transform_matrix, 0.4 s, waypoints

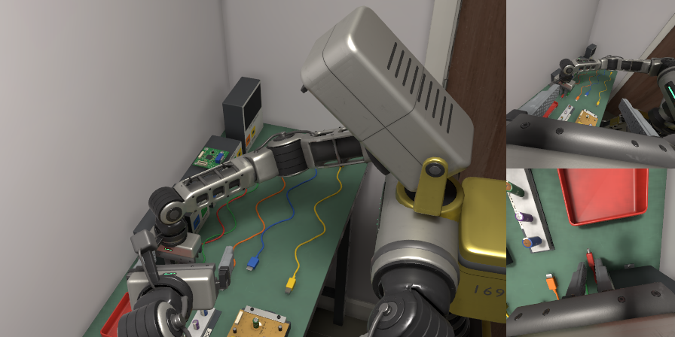R 532 -37 38, 0 7 -100, 100 -5 0, 18. L 379 186 400, 15 -89 -43, -98 -20 8, 110. Base. Camera 102 704 1071, 23 -72 -66, -97 -26 -6
right matrix: 0.055 0.999 0.003 0.532 0.996 -0.055 0.069 -0.037 0.069 -0.001 -0.998 0.038; gripper: 0.018
left matrix: 0.153 -0.977 0.146 0.379 -0.406 -0.197 -0.893 0.186 0.901 0.077 -0.427 0.400; gripper: 0.110
base: 0.000 0.000 0.000

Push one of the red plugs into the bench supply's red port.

right matrix: 0.055 0.998 0.001 0.534 0.997 -0.055 0.057 -0.035 0.057 -0.002 -0.998 0.012
left matrix: 0.153 -0.977 0.146 0.378 -0.406 -0.197 -0.893 0.186 0.901 0.077 -0.426 0.400
